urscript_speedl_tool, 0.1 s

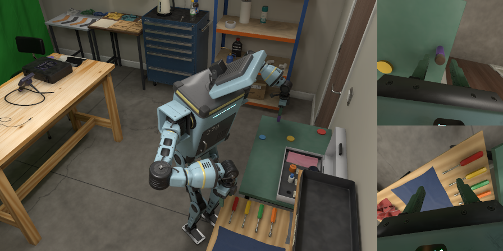R 178 1213 914, 1 100 0, 59 0 81, 70. L 651 1286 1725, 0 100 0, 36 0 93, 45. Base. Camera 2192, 0 63 77, 100 0 0

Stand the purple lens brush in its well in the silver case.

speedl(in_tool([0.000, 0.000, 0.000, 0.00, 0.00, 0.00]), a=5) # right
rq_move(94) # right
speedl(in_tool([0.001, -0.002, 0.077, 0.00, 0.00, 0.00]), a=5) # left
rq_move(151) # left
set_base([0.000, 0.000, 0.00])
